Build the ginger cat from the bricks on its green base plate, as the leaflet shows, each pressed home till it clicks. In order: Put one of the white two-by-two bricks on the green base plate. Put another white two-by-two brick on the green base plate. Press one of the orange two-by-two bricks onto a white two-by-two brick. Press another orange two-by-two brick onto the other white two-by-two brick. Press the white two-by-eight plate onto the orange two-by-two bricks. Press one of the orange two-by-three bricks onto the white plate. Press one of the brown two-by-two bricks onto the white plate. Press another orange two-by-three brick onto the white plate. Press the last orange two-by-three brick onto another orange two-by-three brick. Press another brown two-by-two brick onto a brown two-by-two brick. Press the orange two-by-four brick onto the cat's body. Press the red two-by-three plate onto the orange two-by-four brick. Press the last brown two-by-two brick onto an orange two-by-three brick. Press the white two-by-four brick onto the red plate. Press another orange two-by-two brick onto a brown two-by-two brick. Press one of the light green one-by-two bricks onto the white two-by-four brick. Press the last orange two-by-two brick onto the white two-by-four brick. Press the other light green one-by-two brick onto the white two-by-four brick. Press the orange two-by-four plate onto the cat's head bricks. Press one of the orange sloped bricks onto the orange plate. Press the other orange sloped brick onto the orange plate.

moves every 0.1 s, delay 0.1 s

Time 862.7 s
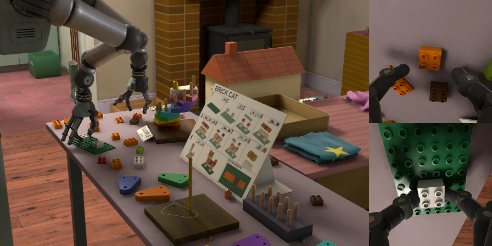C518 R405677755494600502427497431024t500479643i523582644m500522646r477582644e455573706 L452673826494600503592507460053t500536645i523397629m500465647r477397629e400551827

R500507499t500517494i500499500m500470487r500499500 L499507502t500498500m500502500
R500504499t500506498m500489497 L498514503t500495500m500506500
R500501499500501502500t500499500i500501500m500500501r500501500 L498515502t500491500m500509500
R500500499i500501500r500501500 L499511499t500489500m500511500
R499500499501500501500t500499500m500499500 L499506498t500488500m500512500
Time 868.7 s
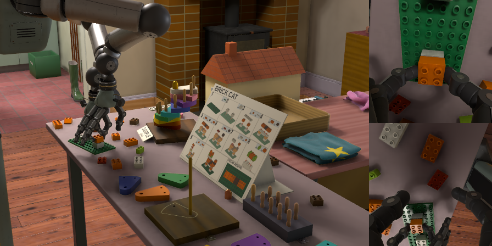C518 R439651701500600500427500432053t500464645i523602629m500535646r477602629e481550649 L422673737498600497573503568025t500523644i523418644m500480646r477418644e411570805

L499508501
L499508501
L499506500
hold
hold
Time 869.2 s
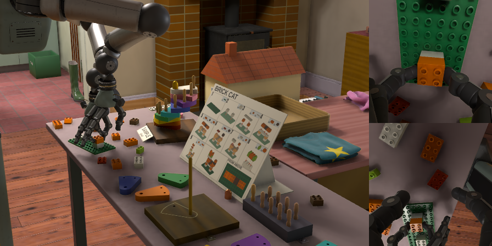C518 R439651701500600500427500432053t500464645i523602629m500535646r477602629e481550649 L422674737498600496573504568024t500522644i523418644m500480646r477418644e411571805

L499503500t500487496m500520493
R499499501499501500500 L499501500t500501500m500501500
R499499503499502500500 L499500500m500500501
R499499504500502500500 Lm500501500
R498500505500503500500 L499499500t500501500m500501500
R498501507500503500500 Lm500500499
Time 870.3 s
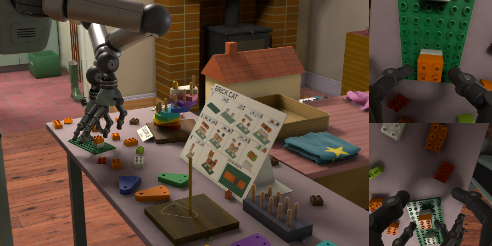C518 R438652708499600499421499438053t500464645i523602629m500535646r477602629e481551656 L422671737498600496573504568048t500534644i523409638m500468646r477409638e411570806

R497502516500503501500 L506477518i500491493r500491493
R497502518500504501500 L509478526
R498502520500503500500e498500520 L513480535r500497498
R498502521500503500500 L516483542
R498502522500503500500 L518486546501500499500i500499499
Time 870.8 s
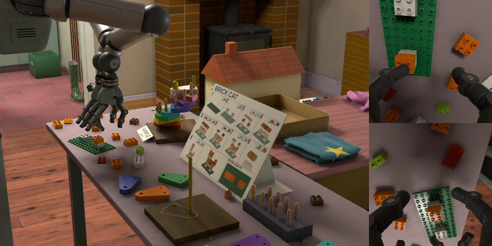C518 R438653718498600499418498443053t500464645i523602629m500535646r477602629e480552665 L427660751498600497573504568054t500537645i523398630m500465647r477397629e408561816

R497503521500503500500 L519490547e484479524
R497503521500503500500 L519492547r500498498
R498502521500503500500 L519493548r500498498
R498502521500503500500 L519494548
R498503521500503500500 L519495548501500499500
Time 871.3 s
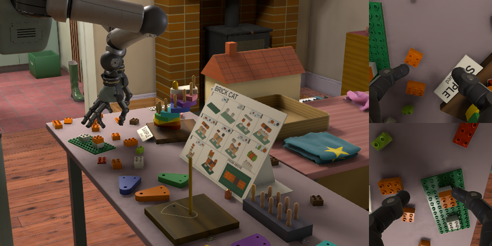C518 R437655730497600498415497448053t500464645i523602629m500535646r477602629e478554676 L438655778499600498573503568054t500537645i523398629m500465647r477399631e399550829

R498503521500504500500 L519495547
R498503521500504500500 L518495544
R497504521500503501500 L517495541
R498504520500503501500 L514496534
R498504520500503500500 L511496528501500499500
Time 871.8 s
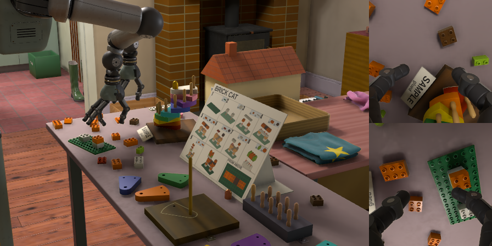C518 R436657742496600498411495454053t500464645i523602629m500535646r477602629e475557686 L448653803499600498573502568054t500537645i523398629m500465647r477399631e392546834

R498505520500503500500 L508497519
R498506520500503500500 L505498513
R498506519501503500500 L503498507501499500500
R498507518501503500500 L501498503
R499508516500503500500 L501499500501500500500
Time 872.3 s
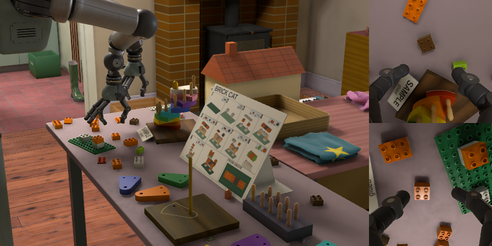C518 R435660753495600498409495459053t500464645i523602629m500535646r477602629e470559695 L452652812500600499573501568054t500537645i523398629m500465647r477399631e391545835

R499509514500503500500
R498509512500503500500 L499499498
R498509511500503500500
R499509509501503500500
R499509506501503501500
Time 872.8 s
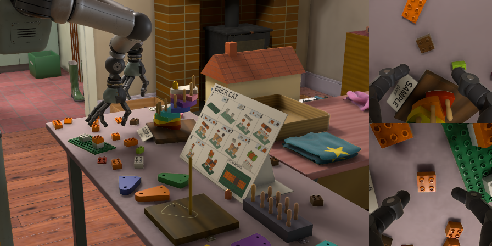C518 R434666761495600497407494465053t500464645i523602629m500535646r477602629e464563702 L452652812500600500573500568054t500537645i523398629m500465647r477399631e392544835

R500509503500503501500
R500508501500503500500
R499506500500503500500
R499505500
R500504500500501500500
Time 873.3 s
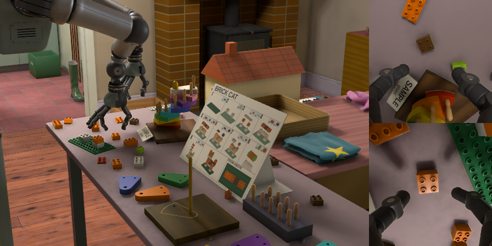C518 R434671763493600498405493470053t500464645i523602629m500535646r477602629e462566703 L452652812500600500573500568054t500537645i523398629m500465647r477399631e392544835

R500502499
R500501498
hold
R500500498
R499501499
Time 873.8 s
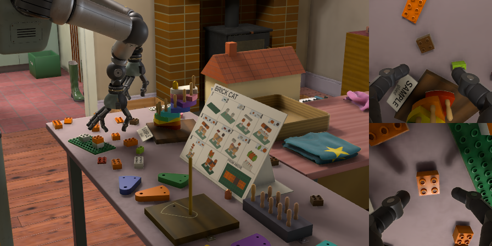C518 R435672763493600497405493471053t500464645i523602629m500535646r477602629e461567704 L452652812500600500573500568054t500537645i523398629m500465647r477399631e392544835

hold
hold
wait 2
R500499498
R500499497 L500499497
hold
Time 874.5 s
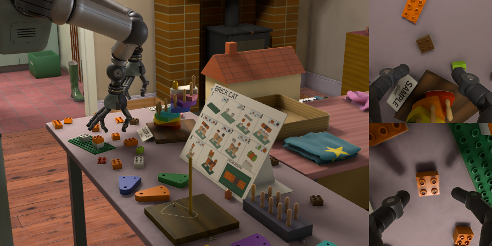C518 R434673763493600497405493471053t500464645i523602629m500535646r477602629e461567704 L452652812500600500573500568054t500537645i523398629m500465647r477399631e392544835

R500499498
hold
hold
R500505499t500501500m500499500
R501511499t500505500m500495500
R500513498t500508500m500492500
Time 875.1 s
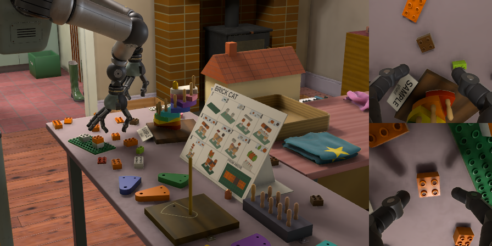C518 R435673763493600497405493471053t500464645i523602629m500535646r477602629e461568703 L452652812500600500573500568054t500537645i523398629m500465647r477399631e392545835

R499510499t500511500m500489500
R500506499t500512500m500488500
Rt500502500m500497500
R499500499t500510497i500499502m500485495r500499502
Rt500506498i500500501m500491497r500500501
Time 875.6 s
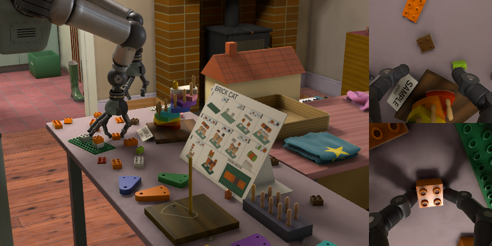C518 R435678763493600497405493471030t500475645i523602629m500523647r477602629e459570704 L452652812500600500573500568054t500537645i523398629m500465647r477399631e392545835

Rt500516495i500497503m500478492r500497503
Rt500524491i500494505m500466484r500494505
R499498498t500525489i500492507m500465482r500492507
R499496498501499500500t500525489i500493505m500465482r500493505
R499491499501498500500i500495504r500495504e504492500
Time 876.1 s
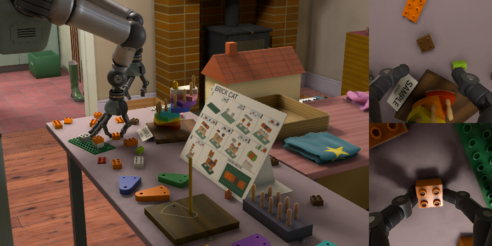C518 R435678763493600497405493471025t500477644i523595635m500520645r477595635e459570704 L452652812500600500573500568054t500537645i523398629m500465647r477399631e392545835

R498486498500497500500
R493481497500495500500i500495503r500495503
R487478495500493500500
R479476492500491500500
R471477490500490500500i500496502r500496502
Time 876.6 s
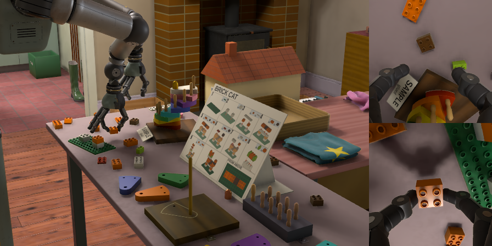C518 R432670762494600498407493463025t500477644i523587641m500520645r477587641e462565704 L452652812500600500573500568054t500537645i523398629m500465647r477399631e392545835

R465482489500489500500
R460488488499488500500i500496502r500496502
R462496488499489500500i500496502r500496502
R465503489500489500500
R474509491500489501500i500497501r500497501
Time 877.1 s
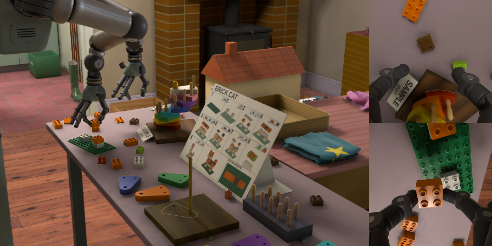C518 R413663757495600496417493445025t500477644i523583643m500520645r477583643e460563708 L452652812500600500573500568054t500537645i523398629m500465647r477399631e392545835

R483512494500491501500
R490512496500494500500i500497501r500497501
R496510497500496500500
R499506499500497500500
R499503499
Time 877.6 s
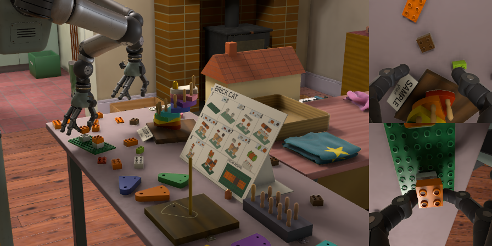C518 R405668754495600495426493433025t500477644i523579645m500520645r477579645e455567710 L452652812500600500573500568054t500537645i523398629m500465647r477399631e392545835

hold
hold
hold
R499501501501501498500
R499503502502501497500
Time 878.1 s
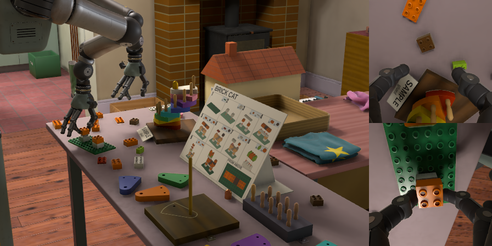C518 R405670754495600495427493432025t500477644i523578645m500520645r477578645e455568711 L452652812500600500573500568054t500537645i523398629m500465647r477399631e392545835

R499503501
R500503500
R500502499
R500501498
hold
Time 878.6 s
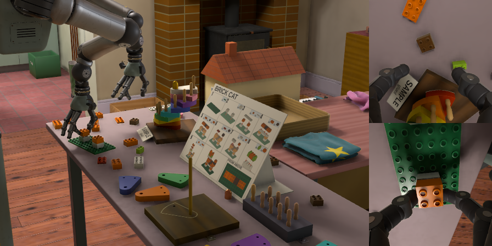C518 R404671755497600497426496433025t500477644i523578645m500520645r477578645e454569712 L452652812500600500573500568054t500537645i523398629m500465647r477399631e392545835

hold
R500504499
R500507499
R500508498
R500508499
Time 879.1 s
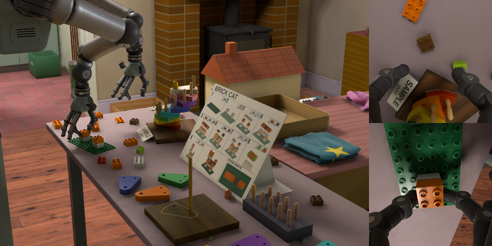C518 R405672755497600497426496432024t500478644i523578645m500520645r477578645e453569712 L452652812500600500573500568054t500537645i523398629m500465647r477399631e392545835

R500507499500501501500
hold
hold
R499504499t500512496m500480493 L499499501
R499502499t500499500m500499500 L498498503
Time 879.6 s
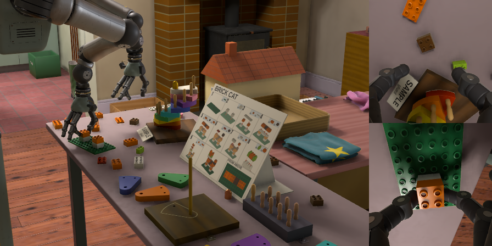C518 R405673755496600497426495433024t500478643i523578645m500521645r477578645e453569711 L452652812500600500573500568054t500537645i523398629m500465647r477399631e392545835

R499501499m500500501 L496498507
R500500499 L493499511e494496504
R500499499t500499500m500499500 L490499517e491495506
Rm500500499 L487498524
R499498499t500495500i500502499m500504499r500502499 L484499530
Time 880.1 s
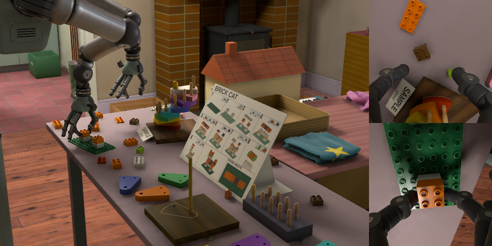C518 R405672755496600497426495433029t500476643i523578645m500523646r477578645e454569711 L449652819500600500573500568054t500537645i523398629m500465647r477399631e389543837

R499496499t500489501i500512494m500510500r500512494 L482499534
R500491498t500487501i500514492m500512501r500514492 L482499535
R502486497t500491501i500514492m500508501r500514492 L483499534500500499500
R506481494501500499500i500513491r500513491 L485499530
R510477490i500511492r500511492e514483494 L488499524
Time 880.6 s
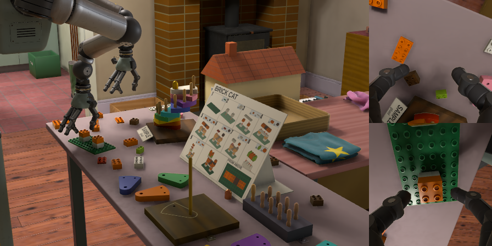C518 R405668755497600497426495433052t500465645i523593637m500534646r477593637e455567711 L439652838500600500573500568054t500537645i523398629m500465647r477399631e377542843

R518476485i500507494r500507494e520476490 L491499516
R525477479e523470486 L494499511
R530481474e526471478 L496499506
R534484472500500499500i500503497r500503497e526479470 L498498502
R536488470501500499500e525485463
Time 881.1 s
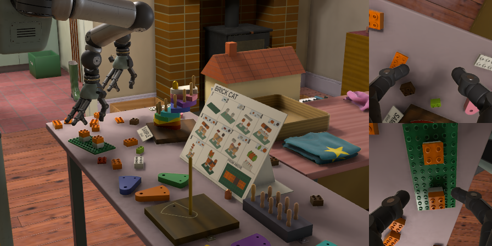C518 R418656745498600498426497433053t500464645i523600632m500534646r477600632e466554703 L436652846500600500573500568054t500537645i523398629m500465647r477399631e372541845

R536491470
R535493471
R531494474
R526494478500500499500
R522495482501500499500
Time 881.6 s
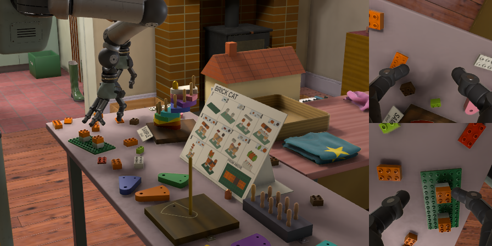C518 R437652730499600499426498433053t500464645i523600632m500534646r477600632e478547682 L436652846500600500573500568054t500537645i523398629m500465647r477399631e372541845

R516497487
R510498490 L499499499
R505499494
R503499496500500499500
hold
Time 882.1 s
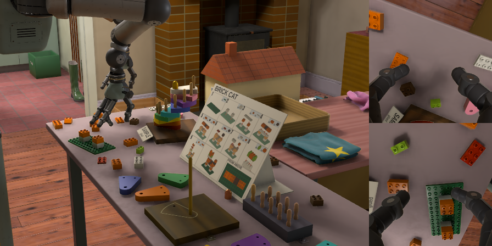C518 R444651725499600500426499433053t500464645i523600632m500534646r477600632e481544672 L436652846500600500573500568054t500537645i523398629m500465647r477399631e372541845

hold
hold
B503499500
B510495500
B521489500
B531482500
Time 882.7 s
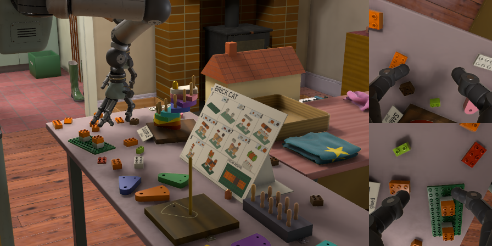C518 R445650725501600500426500433053t500464645i523600632m500534646r477600632e483544672 L437652846501600500573500568054t500537645i523398629m500465647r477399631e374541845

B539478500
B544475500
B548473500
B547473501
B545475501
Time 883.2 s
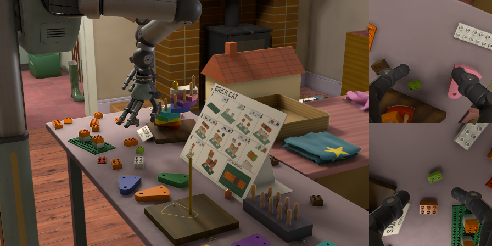C518 R471651723500600500426500433053t500464645i523600632m500534646r477600632e507544670 L463652844500600500573500568054t500537645i523398629m500465647r477399631e399541843

B540477500
B533481500
B524486500
B515492500
hold
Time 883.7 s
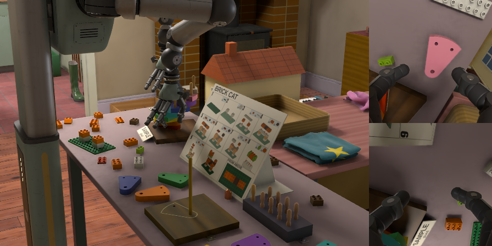C518 R495651722500600500426500433053t500464645i523600632m500534646r477600632e531544669 L486652843500600500573500568054t500537645i523398629m500465647r477399631e421541842

hold
hold
hold
hold
hold
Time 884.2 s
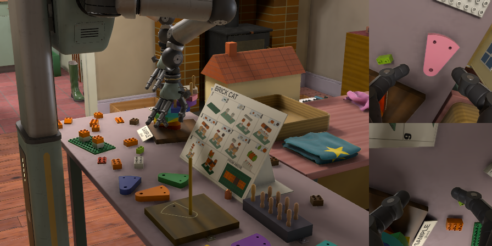C518 R494650722500600500426500433053t500464645i523600632m500534646r477600632e532544669 L485652843500600500573500568054t500537645i523398629m500465647r477399631e422541842

hold
hold
hold
hold
Lt500501500m500499500
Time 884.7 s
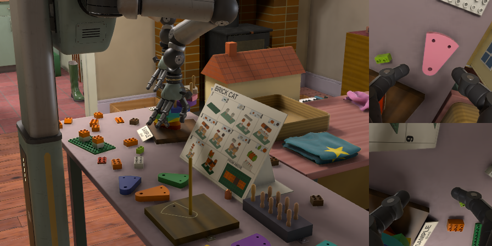C518 R495651722500600500426500433053t500464645i523600632m500534646r477600632e532544669 L487652843500600500573500568054t500537645i523398629m500465647r477399631e423541842

Lt500509502m500491502
Lt500523504m500478503
Lt500533501m500468501
Lt500530498m500470498
hold
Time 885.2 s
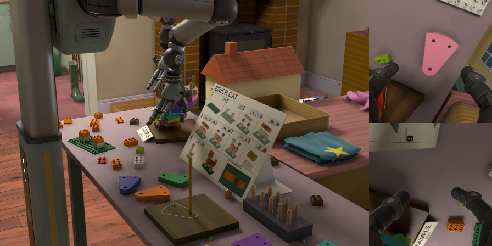C518 R495651722500600500426500433053t500464645i523600632m500534646r477600632e532544669 L487652843500600500573500568093t500555649i523398629m500445650r477399631e423541842

Lt500511497
hold
Lt500503499
Lt500498499m500502499r500498498
L499497499t500494500m500506500
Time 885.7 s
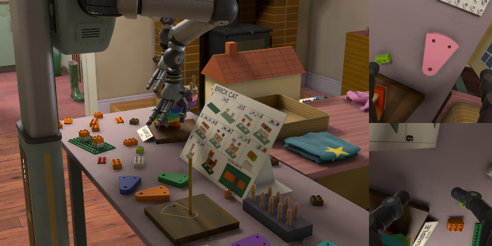C518 R495651722500600500426500433053t500464645i523600632m500534646r477600632e532544669 L486652843500600500573500568126t500575645i523398629m500426647r477399631e423541842

L500493499t500491500m500509500
L500488500t500490500m500510500
L501482502t500490499m500510499
L503477506t500492499m500510499
L507473510500501500500t500494499m500510499
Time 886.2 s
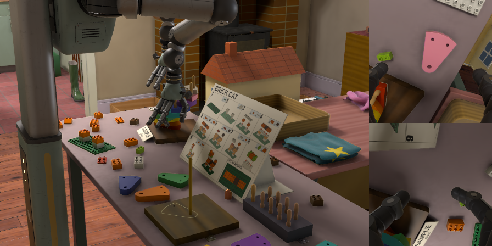C518 R495651722500600500426500433053t500464645i523600632m500534646r477600632e532544669 L487648844500600500573500568106t500563646i523398629m500439647r477400632e422539842

L510473515500503500500t500494500m500510500
L511476517500506500500t500493500m500511500
L510482518500510500500t500492500m500512495
L508487518500516500500t500492500m500512490
L503491519501522500500t500491500m500511487
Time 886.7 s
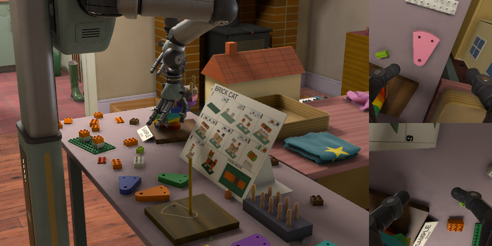C518 R495651722500600500426500433053t500464645i523600632m500534646r477600632e532544669 L492635852500600499579500561081t500554645i523398629m500456645r477400632e425534841

L497493518501526500500t500491497m500509489
L490494517500529499500t500491494m500504493
L485496515500531499500t500491491m500503497
L480500512501533499500t500491488e491493502
L480506508501533499500t500491489e490493503
